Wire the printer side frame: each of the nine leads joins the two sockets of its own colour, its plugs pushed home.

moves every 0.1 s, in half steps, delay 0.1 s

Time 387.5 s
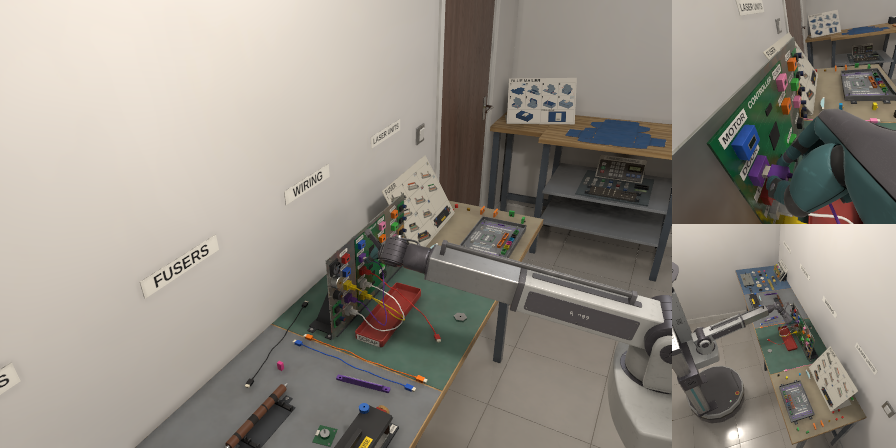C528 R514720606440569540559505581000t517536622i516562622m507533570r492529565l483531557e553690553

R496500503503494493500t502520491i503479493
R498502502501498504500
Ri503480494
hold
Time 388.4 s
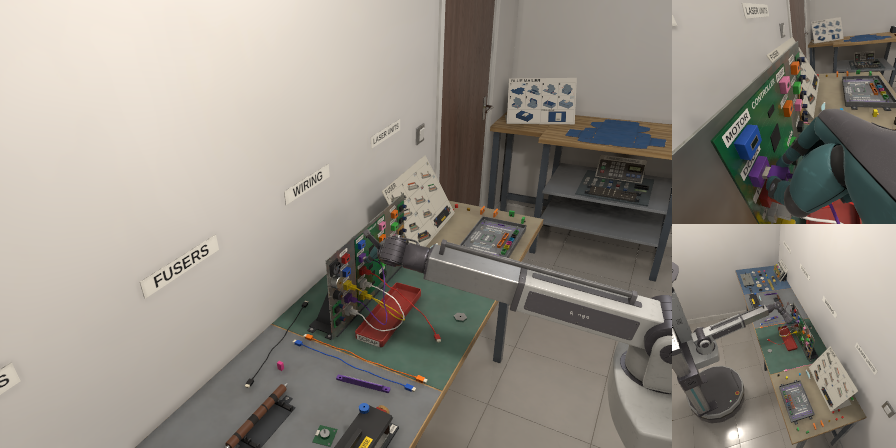C528 R514719606441571540557501582000t517536622i516561622m507533570r492529565l483531557e553690553

R498504500515502514500
R498506500515500518500
R498506500516500520500t503519492i503484495l501500500
R498504500516500520500t503521491i503482494
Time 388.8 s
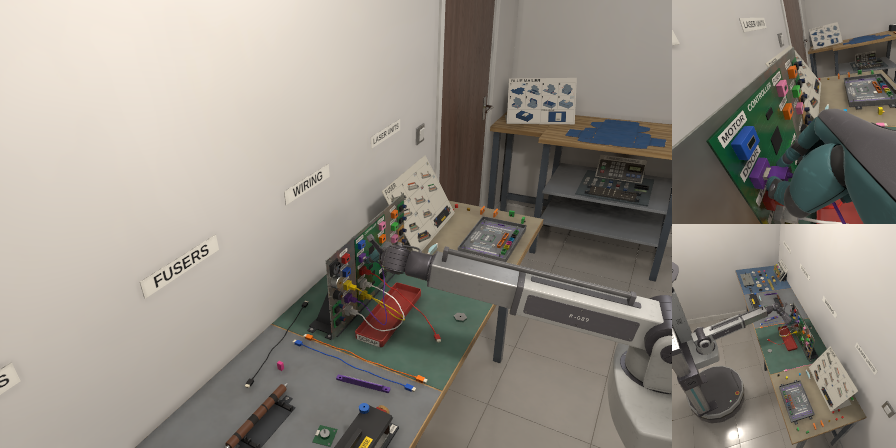C528 R514719606436561547558499581000t517535622i516560622m507533570r492529565l483531557e555695550

R498504502516500520500i503481494
R498504502515502518500i503479493
R496504501515506514500
R494504501512506510500
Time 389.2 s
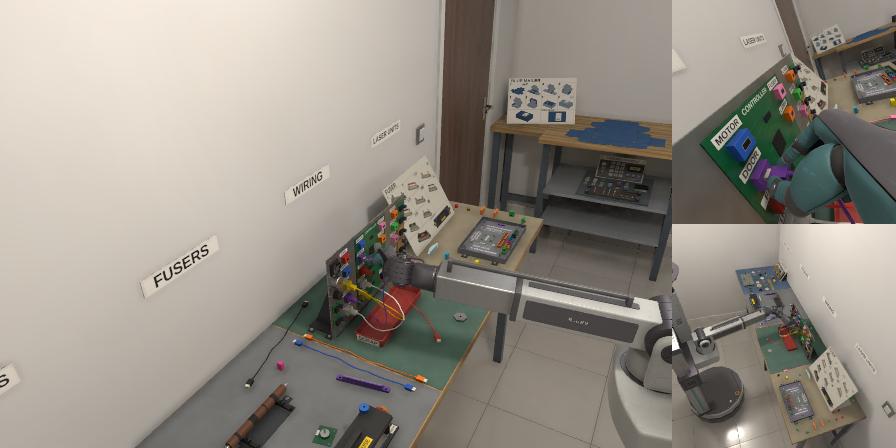C528 R514720606429544554559497580000t516536622i516562622m507533570r492529564l483531557e558704547

R495502505505498505500t502520492i504480494
R497498509496490501500
R495496507487500498500
R492496503483512497500t503521491i502479493
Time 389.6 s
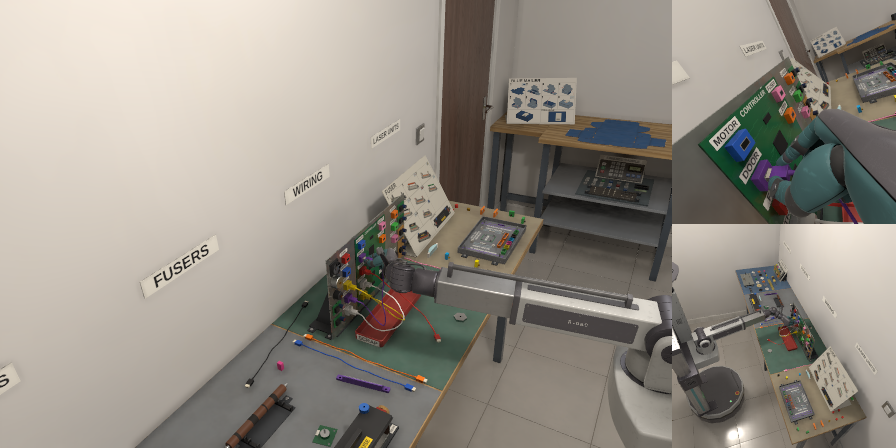C528 R514720606427541554558497581000t515537622i517562622m507533570r492529564l483531557e559705547

R492498503489506498500
R495502507500492500500
R497504509511486502500
R497506507515488505500
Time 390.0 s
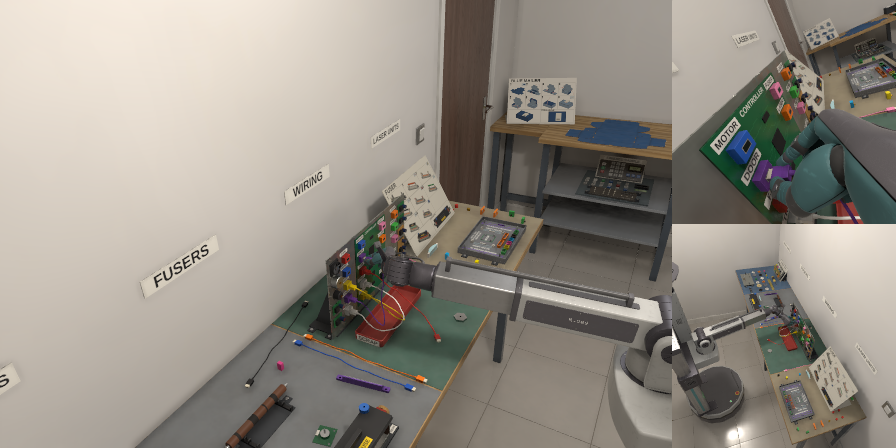C528 R514720606428545553560502580000t513537621i516562622m507533570r492529564l483531557e558702548

R492504503505502505500
R490500502492516501500
R492498503491510497500
R495500505499496496500
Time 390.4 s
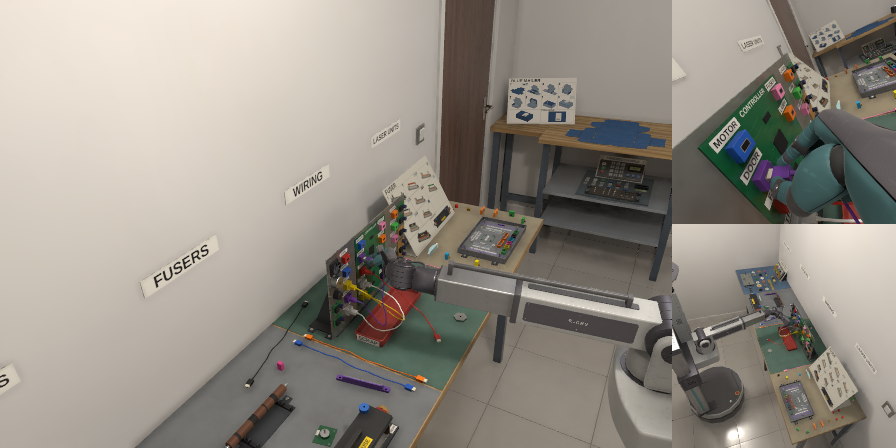C528 R513720606428542555561501579000t513538621i516562622m507533570r492529564l483531557e557703548

hold
hold
hold
R492502503499508504500
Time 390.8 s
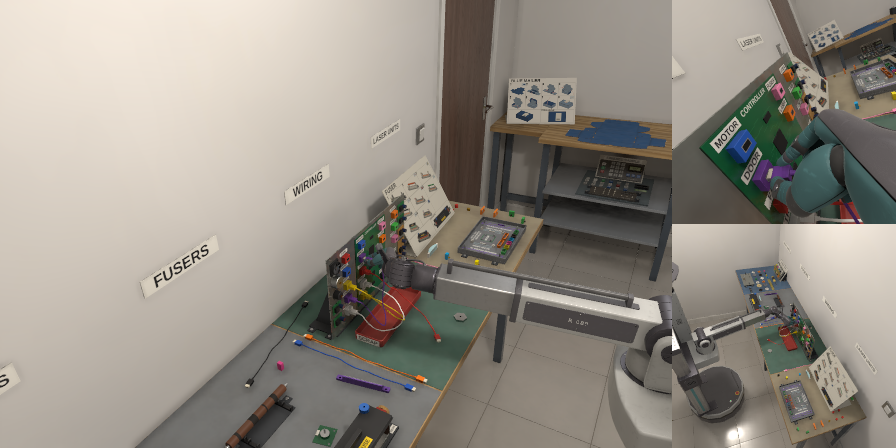C528 R514720606427543553559500581000t513538621i516562622m507533570r492529564l483531557e558703548

R492502501499516508500
R490500502500520510500
R490500502498518511500
R493500505497504505500
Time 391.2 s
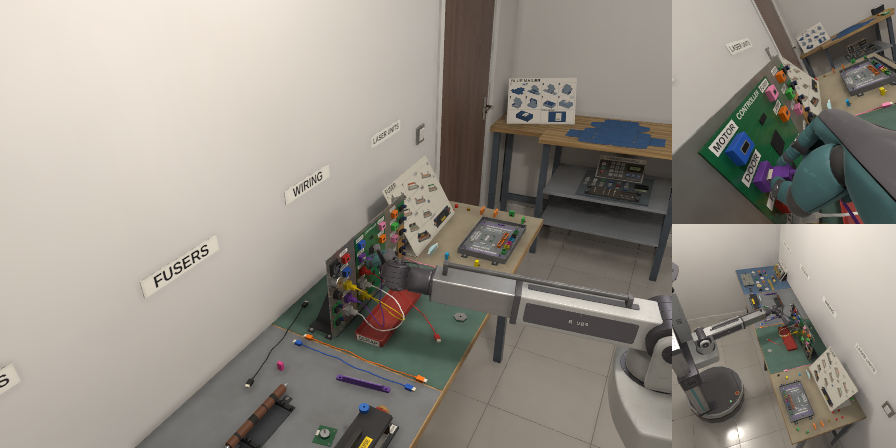C528 R513720606431540560567504574000t512538621i516562622m507533570r492529564l483531557e554704546

R494500509494492501500
R493498507486500499500
R491498506481512497500
R491500506489506496500
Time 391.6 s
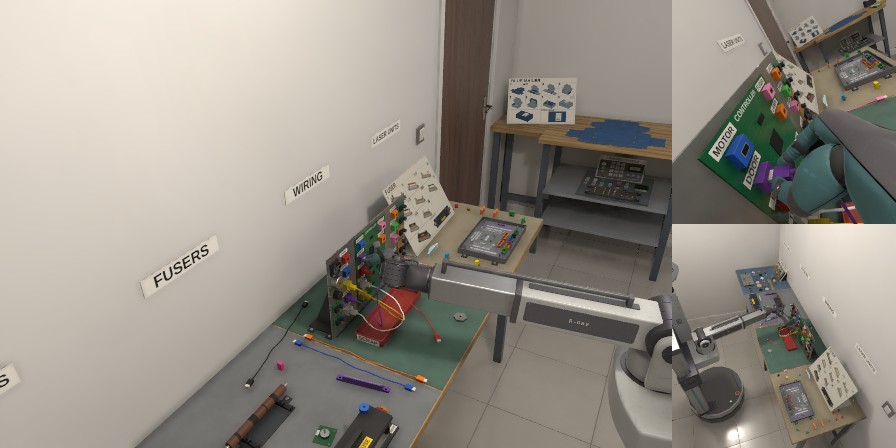C528 R513719606432543559569511572000t512538621i516563622m507533570r492529564l483531557e551699547

R493502507500492498500
R496504509511486502500
R495506507515488505500
R491504506505502505500
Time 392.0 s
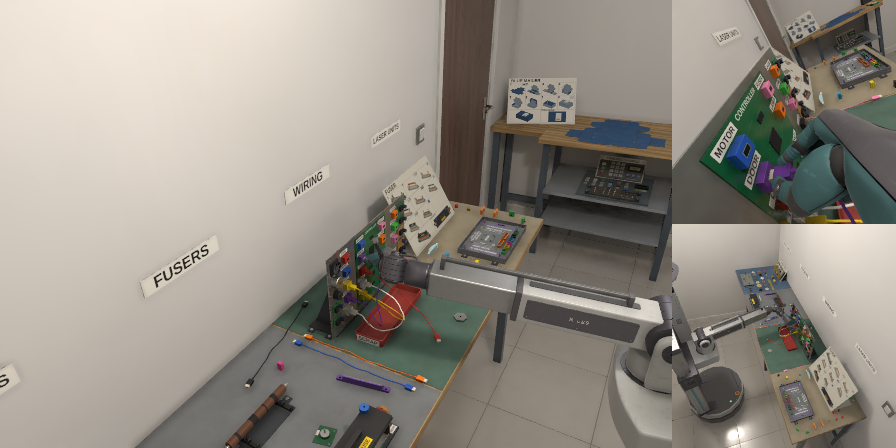C528 R513719606429542557566509575000t512538621i516563622m507533570r492529564l483531557e555702547

R489502504492516503500
R489500504494508499500
R493502507499496496500
R493502507501494496500
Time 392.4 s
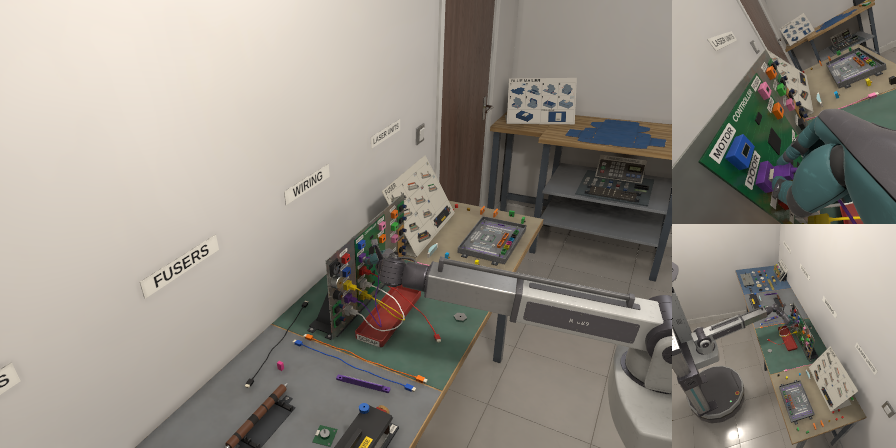C528 R513719606432542559569511572000t511539621i516563622m507533570r492529564l483531557e552701547

hold
hold
R493502507499502508500
R491504508497502515500
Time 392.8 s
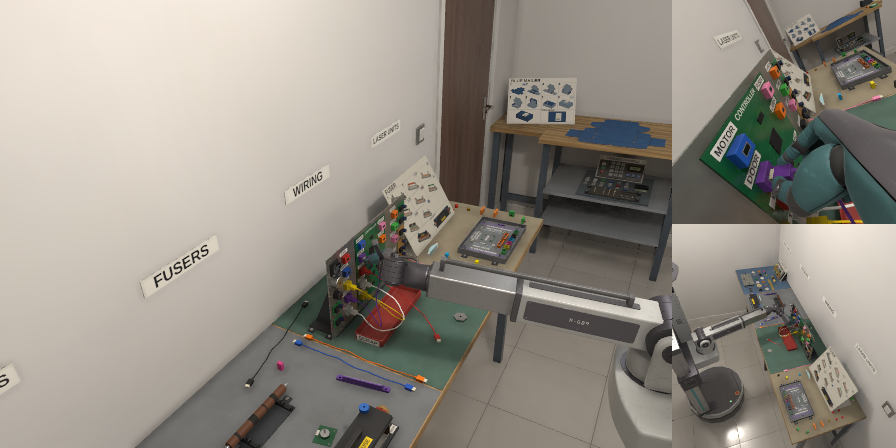C528 R513719606431543559568510573000t511539621i516563622m507533570r492529564l483531557e553701547

R492502510496494511500
R494500511492488503500
R492500510486500499500
R487498506483512497500
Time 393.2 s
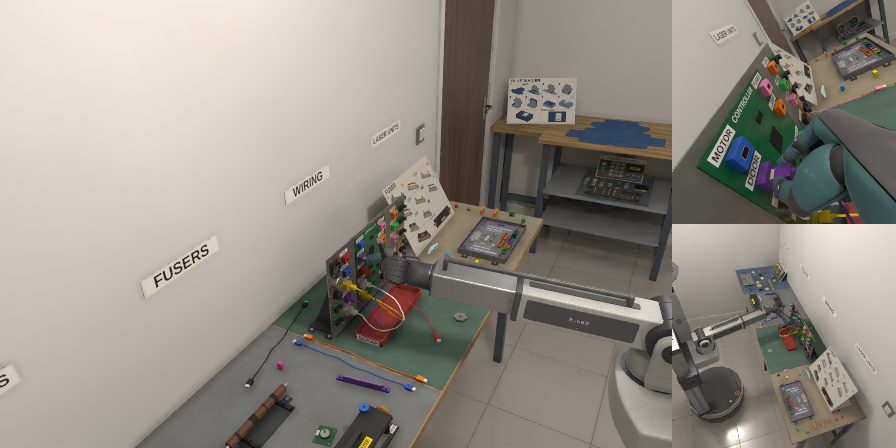C528 R513719606427541554565518574000t511539621i516563622m507533570r492529564l483531557e555699549

R489500506489506496500
R492502510500492498500
R494506509511486502500
R494508509516488507500
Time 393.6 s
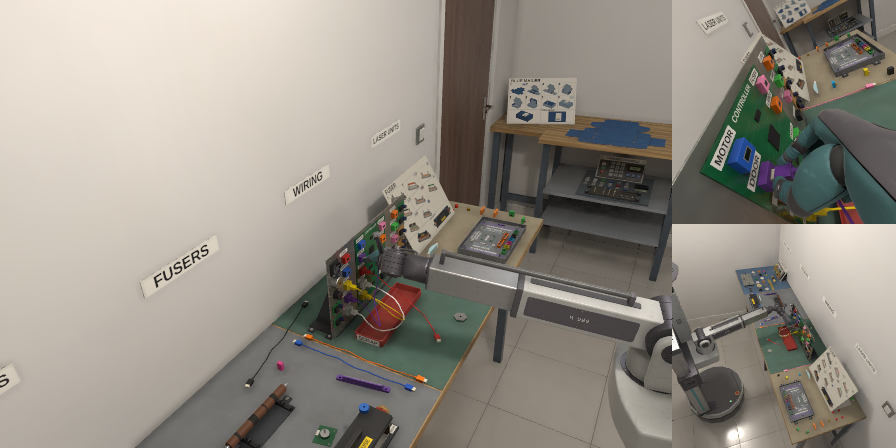C528 R512719606429546554567521571000t511539620i516563622m507533570r492529564l483531557e553696550

R491506506505502505500
R489502504492514501500
R489500506492508499500
R491500508499496496500
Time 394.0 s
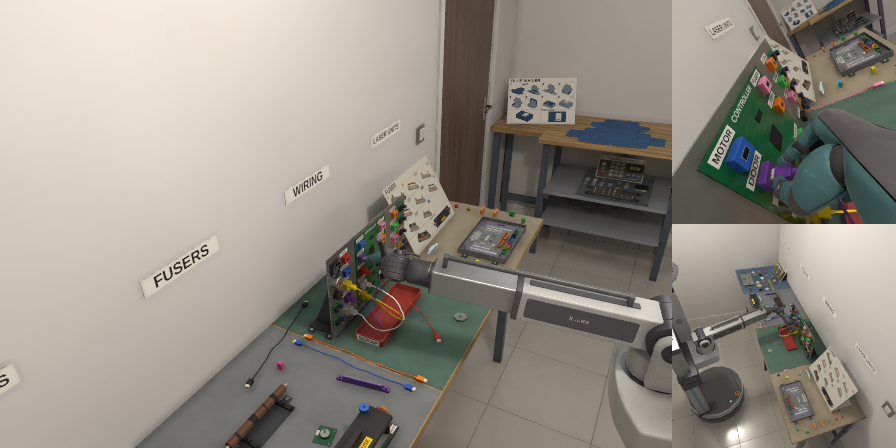C528 R512719606429542556568521571000t511539620i516563622m507533570r492529564l483531557e553698549

hold
hold
R491504508500498500500
R491504506502498500500
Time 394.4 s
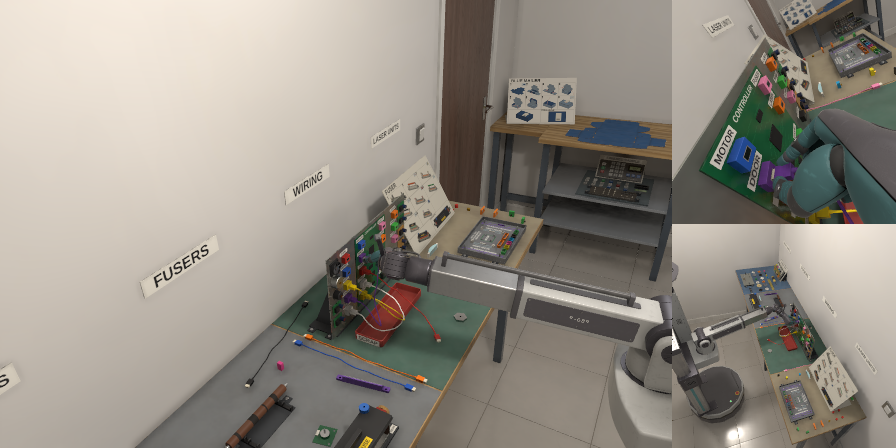C528 R512719606428543554566520572000t511539620i516563622m507533570r492529564l483531557e554698550

R491504506510502500500
R489506504518504499500
R489504506512494500500
R492502510500488500500
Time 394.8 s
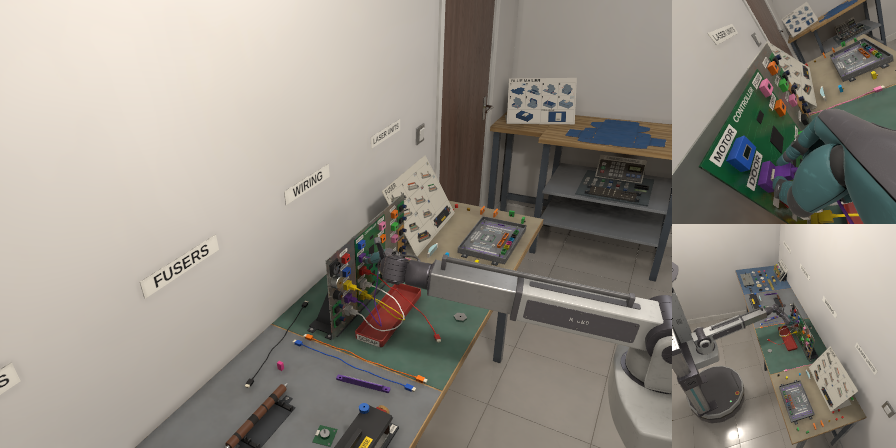C528 R512719606429540558567514573000t511539620i516563622m507533570r492529564l483531557e553701548

R490500510489498498500
R487500508483512495500
R487500508489506496500
R489502508500492500500
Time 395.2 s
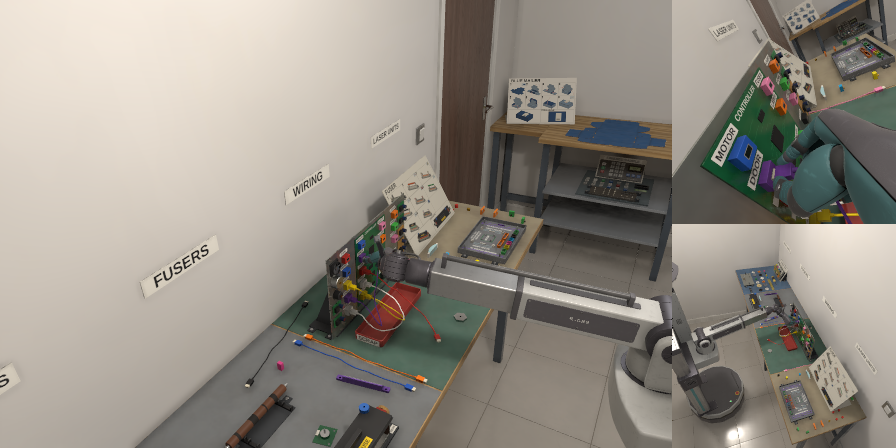C528 R512719606430545555568518571000t511540620i516564623m507533570r492529564l483531557e552697549

R494506509511486504500
R494508509513488506500
R491506508505502505500
R487502504494514501500
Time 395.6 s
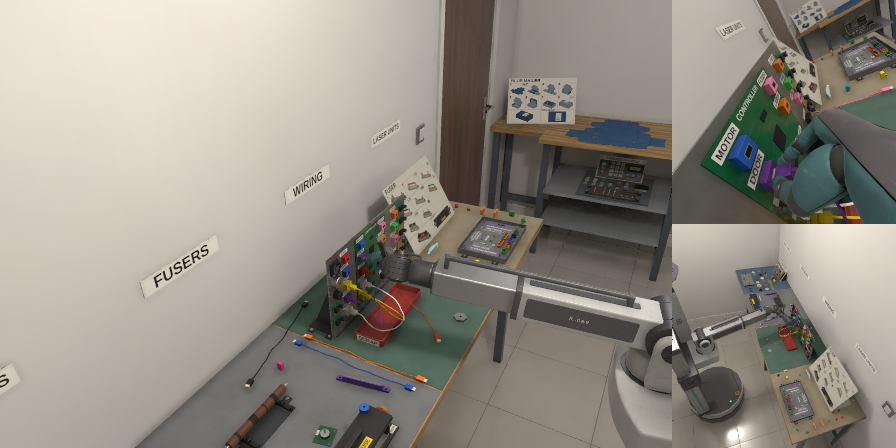C528 R512719607425540553562515577000t511539620i516564623m507533570r492529564l483531557e556700549

R487502506493508497500
R489502508499496496500
hold
R491504508500496500500
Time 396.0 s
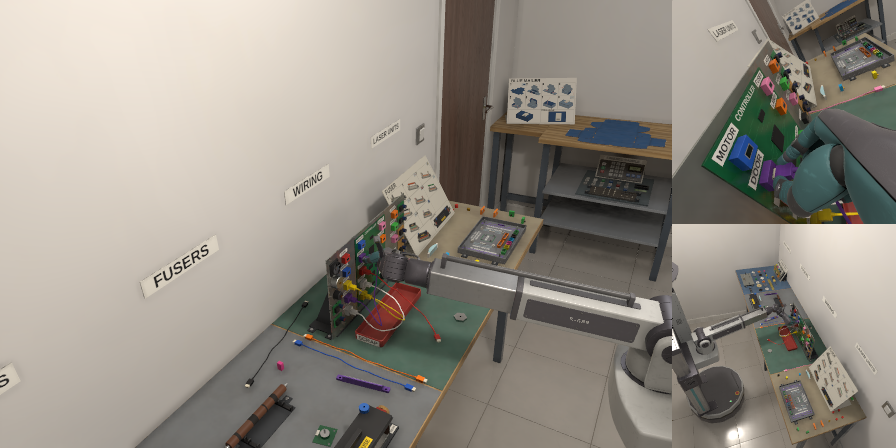C528 R512719606428542555565516574000t511540620i516564623m507533570r492529564l483531557e554699549

hold
hold
R489504508507504503500
R487504506511508504500
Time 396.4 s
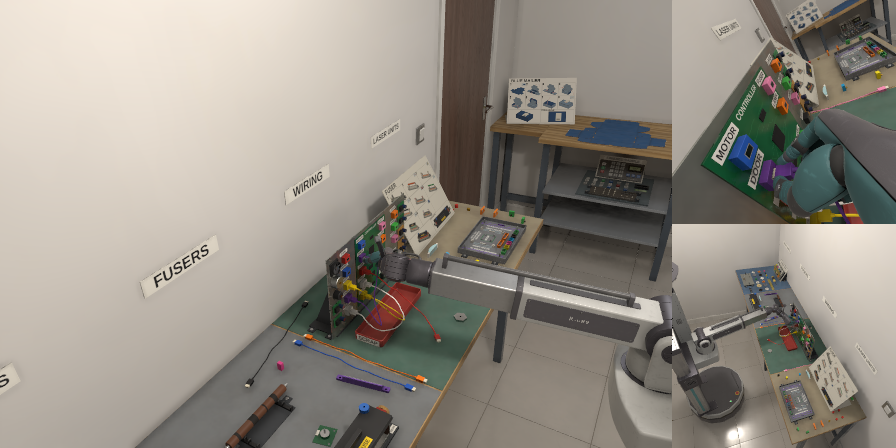C528 R512719607427542554565516574000t511540620i516564623m507533570r492529564l483531557e554700549

R487504508507498503500
R490504512498488500500
R490502510489498498500
R487500508483512495500
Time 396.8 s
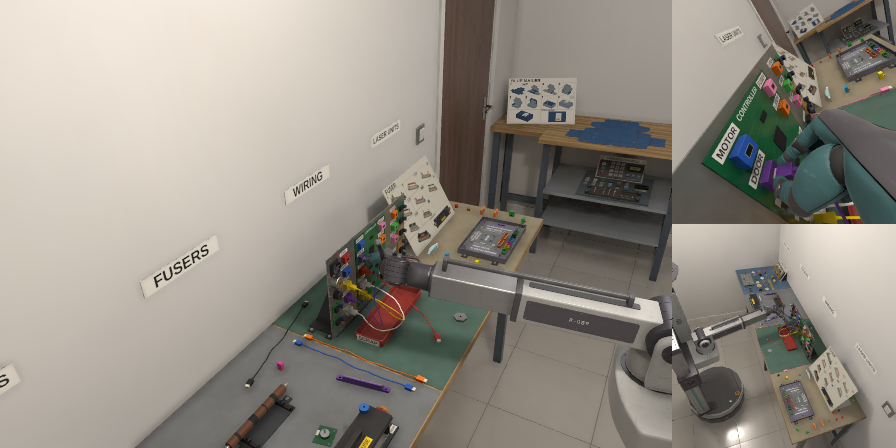C528 R512719607426540554564515576000t511540620i516564623m507533570r492529564l483531557e554700549

R487500508489506496500
R490504510500492500500
R492506510511486504500
R492508510513488506500
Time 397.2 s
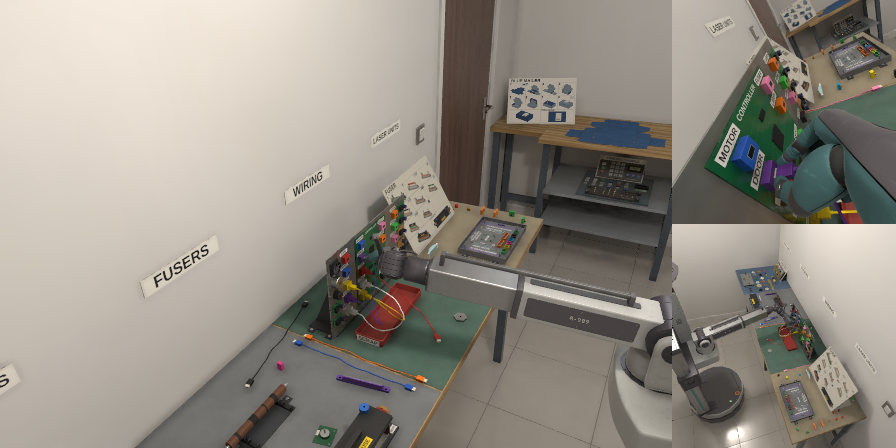C528 R512719607428544554566518573000t510540620i516564623m507533570r492529564l483531557e553698550

R489506508505502505500
R487504506494514501500
R487502506493508497500
R490502510499496496500
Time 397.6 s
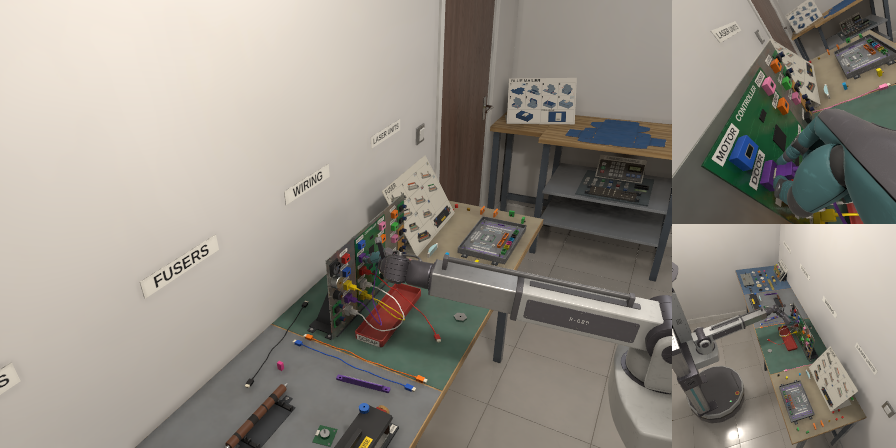C528 R512719607427540556566517573000t510540620i516564623m507533570r492529564l483531557e554700549

hold
R490504510500496500500
hold
hold
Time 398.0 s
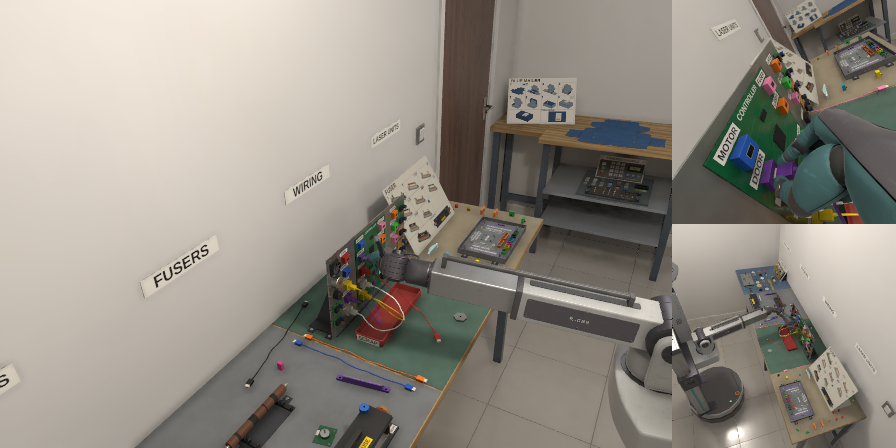C528 R512719607427542554565517574000t510540620i516564623m507533570r492529564l483531557e554699549

R487504508506502501500
R487506508513502502500
R488504510507492503500
R488504512498486500500
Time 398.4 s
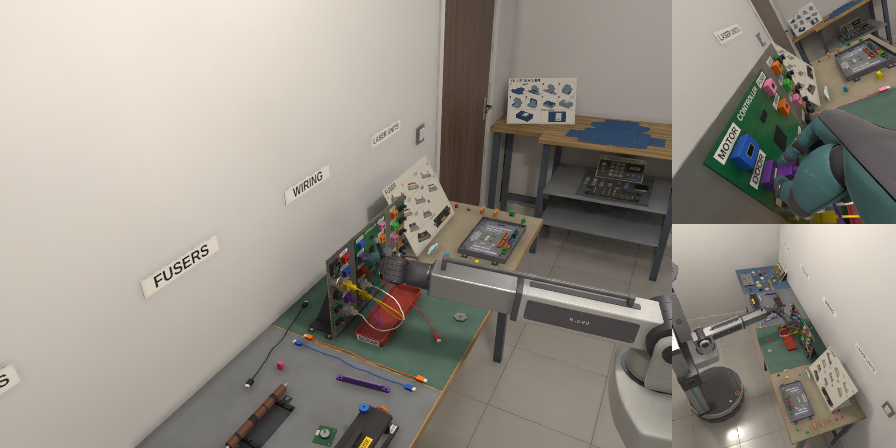C528 R512719607427538556565514575000t510541620i516564623m507533570r492529564l483531557e555701549

R488502512489498498500
R485500509485512497500
R485502509489506496500
R488504510500492498500
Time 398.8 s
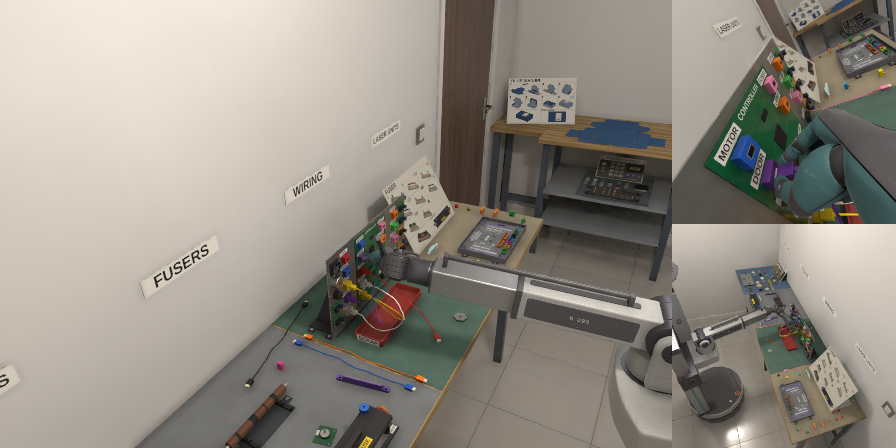C528 R511719607427543553565518574000t510541620i516564623m507533570r492529564l483531557e554698550

R490506512509486504500
R490508510514488508500
R487506508505502505500
R485504507494514501500
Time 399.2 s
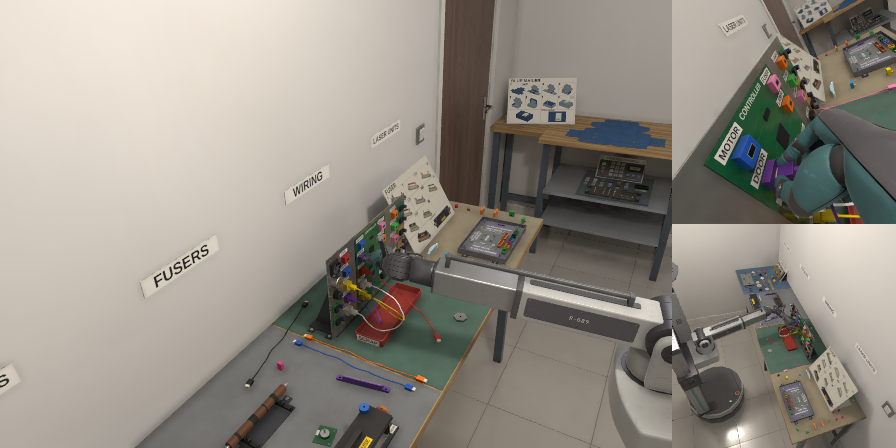C528 R511719607423539550560516579000t510541619i516565623m507533570r492529564l483531557e557700550

R485502509493508497500
R488504510499496496500
Rt508516494
hold
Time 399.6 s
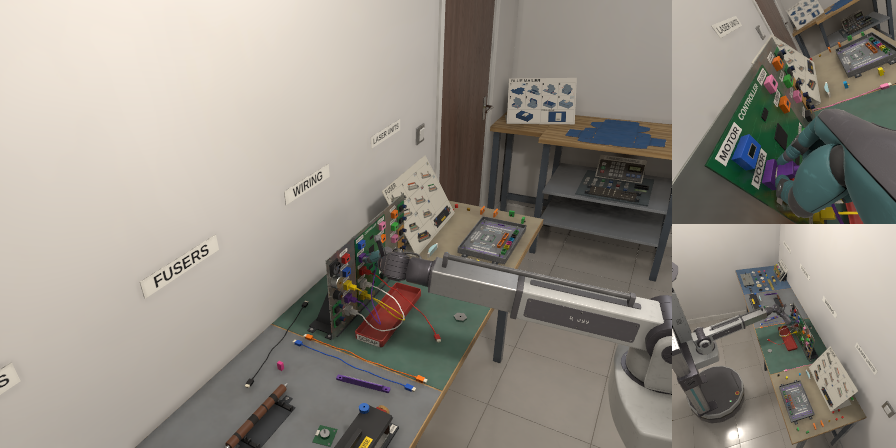C528 R511719607425542552562517576000t509541619i516565623m507533570r492529564l483531557e555699550

hold
R491502508
R495502505t507515494l500500501
Rt507508497i502483495m500500503r500500502l500500502
Rt506495501i500496499m500500508r500499506l500500505
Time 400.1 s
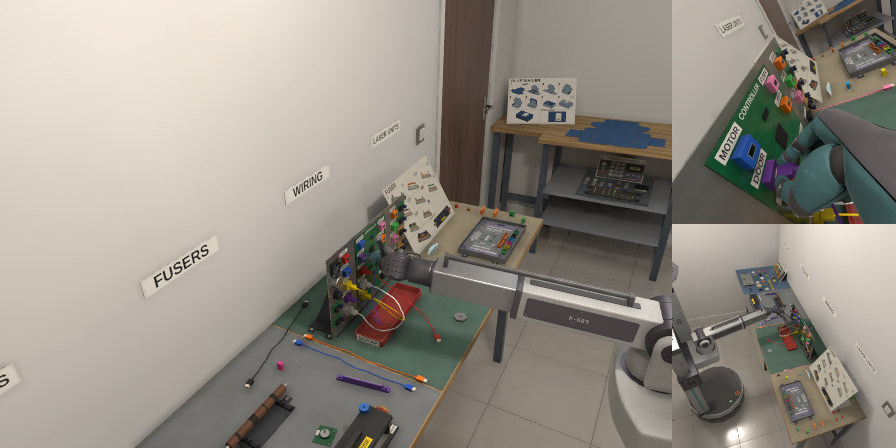C528 R511719607425542552562517576000t510541620i516565623m507533570r492529564l483531557e556699550

Rt505485502i499505500m499502510r500502508l500501512
Rt506483503i499506501r500501507l500501508
Rt504485502i499506500r499501506
Rt501494501i499504500m500502505r499502506l500501502
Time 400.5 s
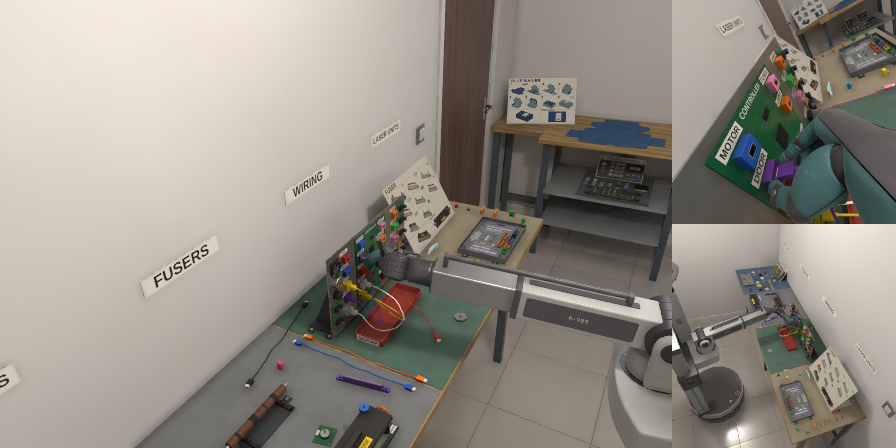C528 R511719607425541552562517576007t514529621i515569623m506534579r492530573l482531566e555699550

Rt500499500i500501500m500502505r499502506l500501502
Ri500499500m500502506r499502506l500501504
Rm500502507
Ri500499500m500502507
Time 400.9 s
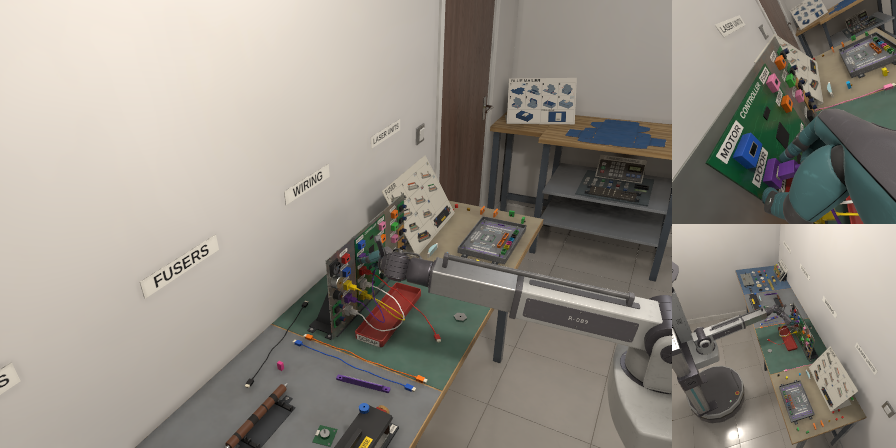C528 R511719607425541552562517576015t515524622i515572623m506536584r491532580l482532568e555699550

R503502508m499502506
R508502509500498500500t499502500i500497500m499501502r501499498
R513504504504494497500t499503500m500500499r501499497
R519504494509492492500i500498500r501499496
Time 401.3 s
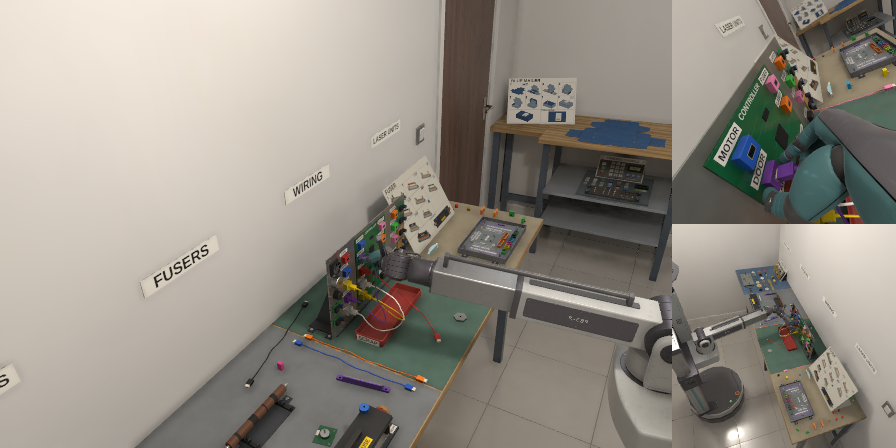C528 R512719608425541551561517577013t515525622i515569623m506537589r491532581l482533570e558700550

R524504488512488490500t500501500m500500498
R526502485515486491500r500500499
R524502488513488492500
R521502490511490492500
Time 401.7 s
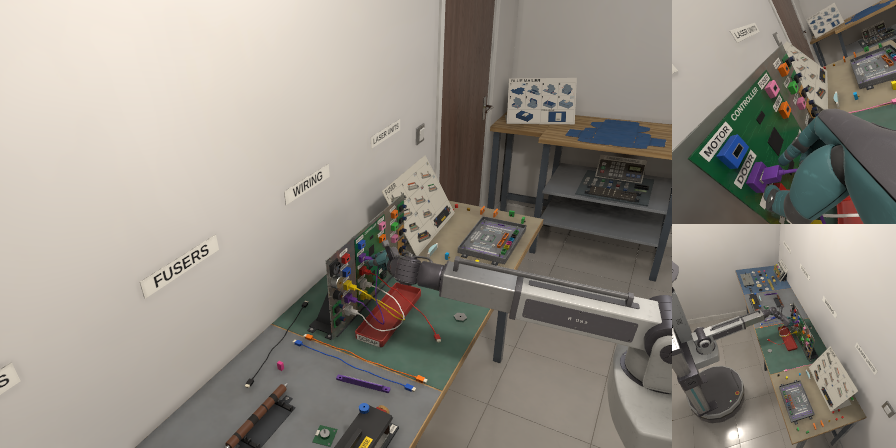C528 R517720605423542548555505583011t515526622i515568623m506537587r492532578l482533570e566703547

R511502494
hold
hold
hold
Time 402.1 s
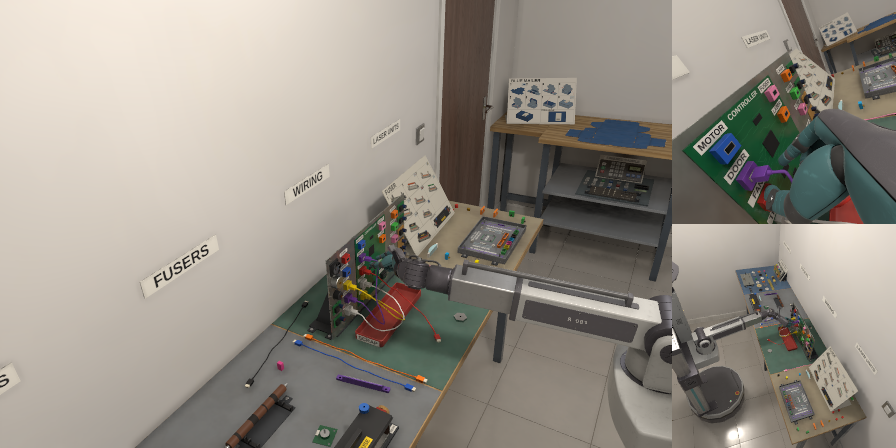C528 R519720603423542547552501585011t515526622i515568623m506537587r491532579l482533570e568704546

R501498504500496500500
R503496506502492500500t500502500i500497500
R503498506t501505500i501494499
Rt500505500i501494499
